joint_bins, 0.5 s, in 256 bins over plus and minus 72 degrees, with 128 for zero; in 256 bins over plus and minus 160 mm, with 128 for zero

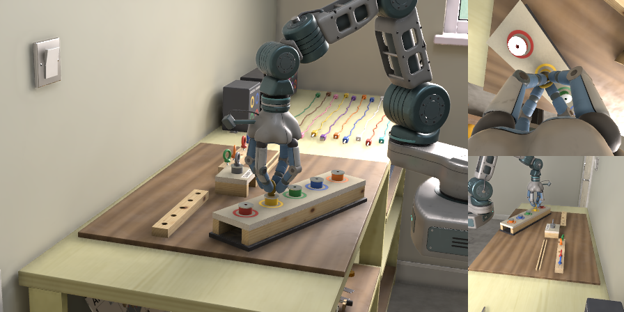R joints 33 -75 14 109 0 56 150, 467 148 115, 0 0 -100, -32 -95 0, 2, tips 0 -11 157, 20 0 157, 0 10 157, -19 0 157. Torso joints 569. Base. Camera 112 1625 614, 27 -92 -28, -96 -29 3

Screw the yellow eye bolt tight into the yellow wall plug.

129 127 128 127 128 128 75 43 128 111 129 145 127 131 128 148 130 111 127 131 128 128 128 128
